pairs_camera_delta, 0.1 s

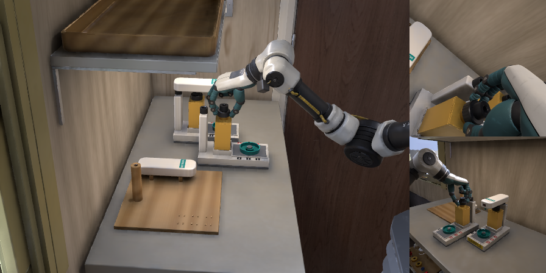R 52 -70 1339, -14 73 66, -96 -26 9, 29, tips 15 24 124, 23 67 125, 6 68 125, -10 43 56, -22 42 51. Base. Camera 715, 2 -88 -47

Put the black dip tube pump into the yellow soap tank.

position x=+0 y=+5 z=+3 rotation rx=+0.6 ry=-0.1 rz=+0.1 grip=-14 thumb thumb_x=+2 thumb_y=+19 thumb_z=-5 index index_x=-1 index_y=-10 index_z=-3 middle middle_x=+1 middle_y=-9 middle_z=-3 ring ring_x=+0 ring_y=+0 ring_z=+0 little little_x=+0 little_y=+0 little_z=+0 | base forward=+0 left=+0 turn_left=+0.0
